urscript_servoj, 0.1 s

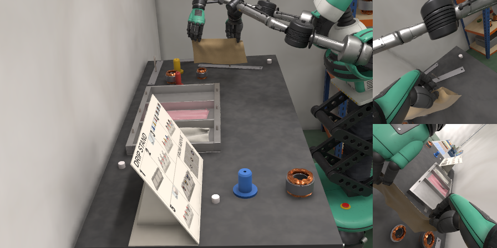R joints 118 34 -74 34 111 -94 -75, 679 -299 217, 17 -3 -98, 20 98 1, 0, tips 15 40 124, 21 51 126, 3 49 125, -13 47 122, -28 48 109. L joints 123 -18 -84 37 125 -76 -44, 496 -254 200, 1 0 -100, 20 98 0, 0, tips 16 -49 121, 19 -62 126, 3 -56 125, -13 -52 122, -28 -54 109. Torso joints 143. Base. Camera 989 1746 845, -9 -88 -46, -99 14 -7
servoj([2.0608, 0.5918, -1.2858, 0.5881, 1.9338, -1.6362, -1.3066]) # right
rq_move(255) # right
set_thumb([0.015, 0.040, 0.124]) # right
set_index([0.021, 0.051, 0.126]) # right
set_middle([0.003, 0.049, 0.125]) # right
set_ring([-0.013, 0.047, 0.122]) # right
set_little([-0.028, 0.048, 0.109]) # right
servoj([2.1419, -0.3196, -1.4619, 0.6531, 2.1855, -1.3283, -0.7698]) # left
rq_move(255) # left
set_thumb([0.016, -0.049, 0.121]) # left
set_index([0.019, -0.062, 0.126]) # left
set_middle([0.003, -0.056, 0.125]) # left
set_ring([-0.013, -0.052, 0.122]) # left
set_little([-0.028, -0.054, 0.109]) # left
set_torso([0.143])
set_base([0.000, 0.000, 0.0000])

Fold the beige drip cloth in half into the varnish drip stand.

servoj([2.0622, 0.5794, -1.2873, 0.5668, 1.9323, -1.6386, -1.3158]) # right
set_thumb([0.020, 0.075, 0.106]) # right
set_index([0.019, 0.031, 0.116]) # right
set_middle([0.005, 0.040, 0.120]) # right
set_little([-0.028, 0.049, 0.109]) # right
servoj([2.1401, -0.3233, -1.4617, 0.6427, 2.1864, -1.3316, -0.7756]) # left
set_thumb([0.019, -0.072, 0.108]) # left
set_index([0.020, -0.039, 0.117]) # left
set_middle([0.004, -0.047, 0.121]) # left
set_ring([-0.013, -0.053, 0.122]) # left
set_base([0.015, 0.007, -0.0018])
